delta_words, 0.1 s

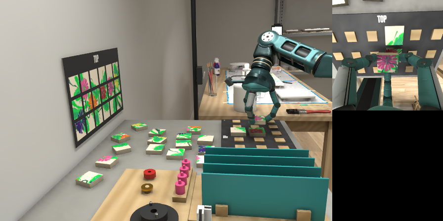R 281 289 885, 0 100 0, 67 0 74, 50, tips 0 -35 152, 31 18 152, -26 15 151. Base. Camera 366, -1 27 96, 100 5 0

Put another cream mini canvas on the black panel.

R right 11 down 10 away 46 ccw 1 close 15t500514495i485486494m509494497 B500500500
